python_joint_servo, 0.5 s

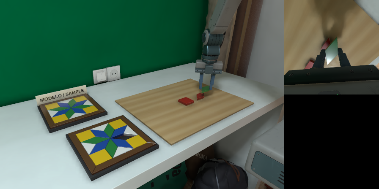R joints 0 44 -17 106 21 34 19, 548 -112 60, 0 0 -100, -76 -65 0, 34. Torso joints 480. Base. Camera 14 617 418, 75 -52 -42, -57 -82 0
arm.servo_j([-0.005, 0.761, -0.299, 1.847, 0.369, 0.587, 0.333])
arm.gripper.move(0.034)
torso.move(0.480)
base.move(0.000, 0.000, 0.000)

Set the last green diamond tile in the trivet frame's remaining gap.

arm.servo_j([-0.344, 0.726, -0.368, 1.953, 0.465, 0.546, 0.768])
arm.gripper.move(0.031)
